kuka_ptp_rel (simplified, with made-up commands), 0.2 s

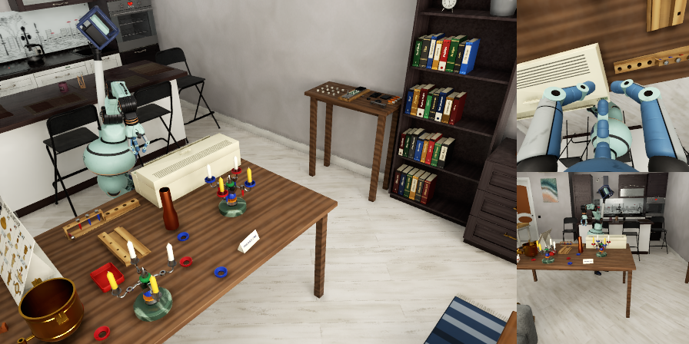R joints 85 43 48 9 88 115, 67 -629 354, 0 -1 -100, -94 34 0, 28, tips 0 -22 146, 19 11 146, -19 11 146. Torso joints 236. Base. Camera 42 -2463 1230, 29 80 -52, 93 -37 -6

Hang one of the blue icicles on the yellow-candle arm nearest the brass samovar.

PTP_REL {A1 -0.01, A2 -0.16, A3 0.23, A4 -0.01, A5 -0.10, A6 0.00}
GRIP(27.7)
SET_base({forward -21.3, left -6.4, turn_left 0.07})
